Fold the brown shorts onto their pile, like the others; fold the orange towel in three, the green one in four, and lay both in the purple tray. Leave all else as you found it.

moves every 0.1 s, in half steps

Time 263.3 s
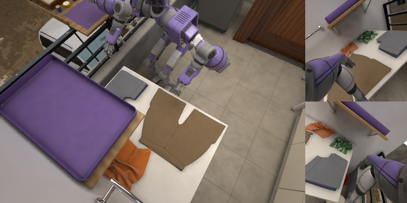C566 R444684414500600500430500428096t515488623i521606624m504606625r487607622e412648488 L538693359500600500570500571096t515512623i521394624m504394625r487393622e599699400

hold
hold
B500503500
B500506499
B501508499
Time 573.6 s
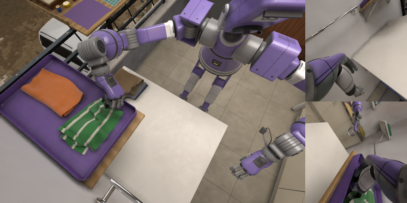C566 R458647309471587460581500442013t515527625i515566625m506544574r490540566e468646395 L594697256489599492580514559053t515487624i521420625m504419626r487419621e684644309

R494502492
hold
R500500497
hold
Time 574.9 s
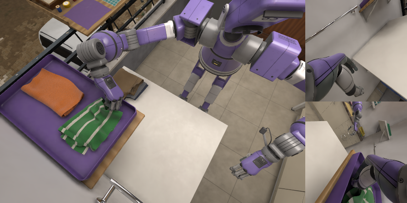C566 R457647307471587459581500442000t515537625i516559625m506544574r490540566e468646394 L594697256489599492580514559053t515487624i521420625m504419626r487419621e684644309

Rt500505500i500496500
Rt500506500i500495500
Rt500507500i501495500
Ri501494499
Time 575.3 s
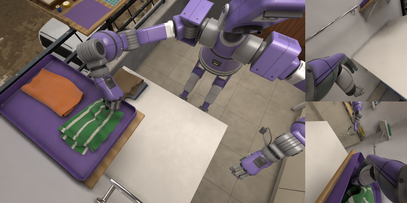C566 R457647307471587459581500442000t515541626i516556626m506544574r490540566e468646394 L594697256489599492580514559053t515487624i521420625m504419626r487419621e684644309

Ri501492498
Rt500507498i500495499
Rt501512496i502491497m500500499r500500499
Rt501517494i502486495m500500497r500500497
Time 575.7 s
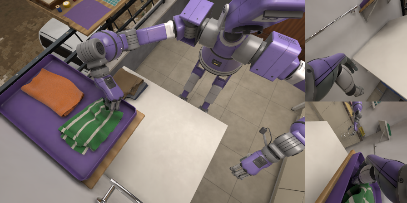C566 R457647307471587459581500442000t515542626i516556627m506544574r490540566e468646394 L594697256489599492580514559053t515487624i521420625m504420626r487419621e684644309

R504500501501500496500t502520493i503482493
R510500501498500493500m500500497r500500497
R516498501497500492500m500500497r500500497
R518498500495500493500m500500497r500500497
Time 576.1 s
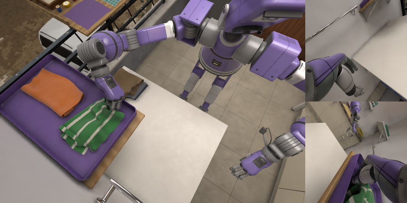C566 R459647307475587459581496442000t515543626i516556627m506544570r490540562e468647394 L594697256489599492580514559053t515487624i521420625m504419626r487419621e684644309

R520500499495500493500m500500497r500500497
R518500498494500492500m500500497r500500497
R518500495494500492500m500500497
R518500492494500492500m500500497r500501497e499506507
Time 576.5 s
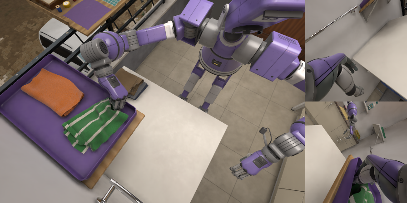C566 R463647307479587455581489442000t515543626i516556627m506544566r490540559e468649396 L594697256489599492580514559053t515487624i521420625m504419626r487419621e684644309

R519500491494500492500m500500497
R517500491495500493500
R512500492497500494500m500501498r500501499
R510500495
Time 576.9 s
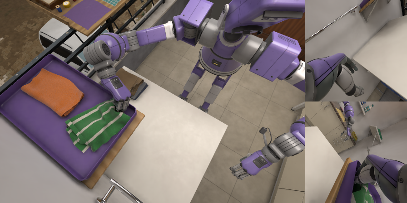C566 R467647305484586452580484442000t515543625i516556627m506544564r490542556e468650396 L594697256489599492580514559053t515487624i521420625m504420626r487419621e684644309

R504500498499500499500r500502499
hold
hold
hold
R500500497503500500500t501515495i503485495m500500501r500499501
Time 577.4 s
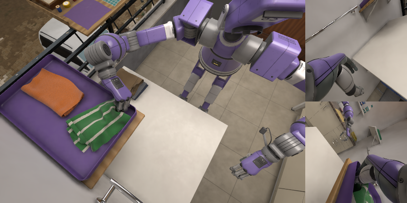C566 R467647305484586452580483442000t515543625i516556627m506545563r490543555e468651396 L594697256489599492580514559053t515487624i521420625m504419626r487419621e684644309

R500500497504500501500t500503498i501494497m500498504r500498505
R500498497507500501500t500491499i499505499m500500506r500498506
R500498497507498501500t500488499i499508499m500499509r500497507
R498494496510498501500t500487498i499508499r500499506
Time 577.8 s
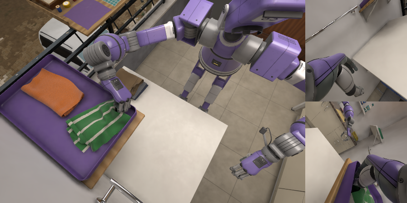C566 R467647304484588455580485442000t515537625i516559625m506544569r490541561e468649394 L594697256489599492580514559053t515487624i521420625m504419626r487419621e684644309

R499492499511500502500t500492500m500499504
R500486500511500502500t500497500i500501500m500500502
R501478501509500502500r500500501
R500466503507504498500t500504500i500498500
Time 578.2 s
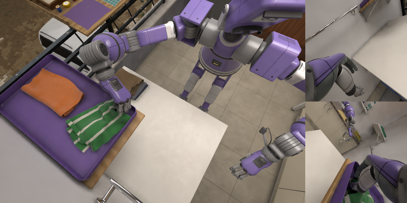C566 R467644304483591462581491442009t515530624i515564625m506544574r490540565e469644390 L594697256489599492580514559053t515487624i521420625m504419626r487419621e684644309

R499458501507512495500t501509498i501494498m500500498r500500498
R496464502505520494500m500500497r500500497
R493476502504528493500t500497500i500502500m500500501r500500501
R492482500501532493500
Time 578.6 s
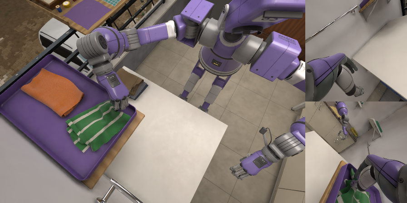C566 R466637305482593468572490431000t516537623i516559624m507544572r490540564e470640388 L594697256489599492580514559053t515487624i521420625m504420626r487419621e684644309

R492482500501532493500i499504502m500500502
R493482499501530493500
R494484500502530491500
R492482500502532491500
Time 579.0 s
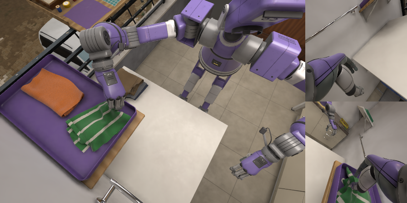C566 R465634305481594473556488418008t515530624i515563626m507544574r490540566e469638390 L594697256489599492580514559053t515487624i521420625m504420626r487419621e684644309

R492482500501530493500
R493482499501530493500
R493482499502532491500
R492486500501530490500e499484507
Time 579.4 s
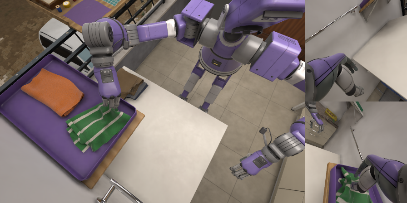C566 R463629305481596480532487406008t515530624i515563626m507544574r490540566e469636390 L594697256489599492580514559053t515487624i521420625m504419626r487419621e684644309

R489488501500530492500
R487488502500530492500
R486490501499532489500
R484490499499532489500
